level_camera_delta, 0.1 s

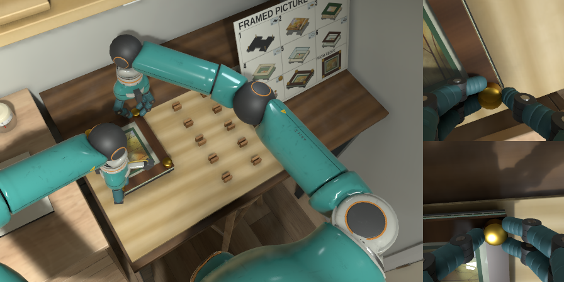R -125 856 553, 0 100 -1, 85 1 53, 16, tips 0 -17 145, 12 16 146, -12 15 146. L -138 859 333, -1 100 0, 11 1 -99, 15, tips 0 16 145, 12 -15 146, -12 -18 147. Base. Camera 1728, 9 87 48, 100 -10 0

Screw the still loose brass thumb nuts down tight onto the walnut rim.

R500500501500545500485t500509497i500493498m500495498 L499501499499545501485t500491497i500506498m500510496 B500500500
